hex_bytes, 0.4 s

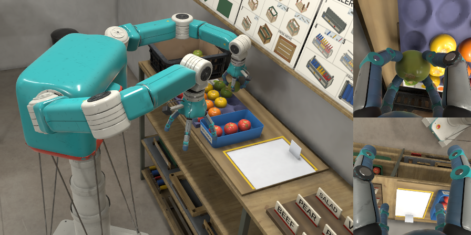R 72 727 970, 0 100 0, 23 0 97, 126, tips 0 -73 123, 72 0 123, 0 72 123, -72 0 123. L 291 886 1541, 5 98 21, -31 21 -93, 47, tips 0 30 122, 28 0 123, 0 -31 123, -31 0 123. Base. Camera 1011, 2 57 82, 100 -4 0

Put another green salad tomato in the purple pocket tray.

80080080080080080000080080080080080080080080080080080080084B882ABA8228108ADBE780080080080180D8017F37F580280080D7F3800800800
